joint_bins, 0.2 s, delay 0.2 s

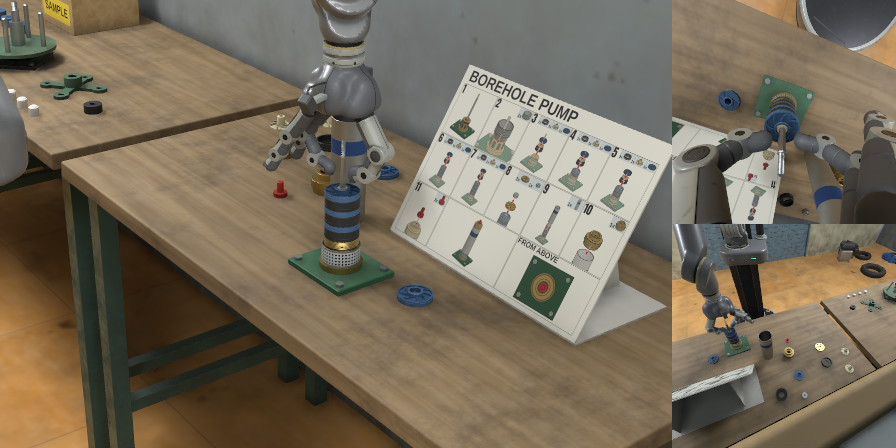R joints 16 38 13 101 -25 49 -130, 611 -62 161, 0 0 -100, -50 87 0, 26, tips 0 -27 158, 30 109 169, 0 22 160, -30 108 169. Torso joints 794. Base. Camera -6 -1420 806, 37 82 -44, 92 -40 2

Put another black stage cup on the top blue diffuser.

128 128 128 128 128 128 128 44 128 128 128 128 129 126 128 128 128 128 129 128 128 128 128 128
